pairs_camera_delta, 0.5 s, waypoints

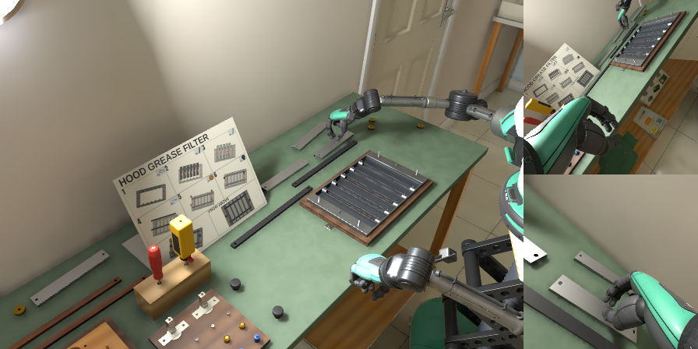R 276 -143 1711, -5 75 66, -75 -46 47, 8, tips 14 35 124, 24 58 125, 7 59 126, -10 40 66, -22 39 59. L 246 261 1021, -2 79 62, 41 57 -71, 8, tips 15 -35 124, 24 -58 125, 6 -59 125, -10 -40 66, -22 -39 59. Base. Camera 991, 1 -78 -62

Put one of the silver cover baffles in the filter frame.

R: position x=+0 y=+0 z=+0 rotation rx=-0.1 ry=+0.1 rz=+0.0 grip=+20 thumb thumb_x=+1 thumb_y=-12 thumb_z=+0 index index_x=+0 index_y=+12 index_z=+0 middle middle_x=+0 middle_y=+11 middle_z=+0 little little_x=+0 little_y=+0 little_z=+0 | L: position x=+0 y=+0 z=+0 grip=-1 thumb thumb_x=+0 thumb_y=+0 thumb_z=+0 index index_x=+1 index_y=+0 index_z=+0 middle middle_x=+0 middle_y=+0 middle_z=+0 ring ring_x=+0 ring_y=+0 ring_z=+0 little little_x=+0 little_y=+0 little_z=+0
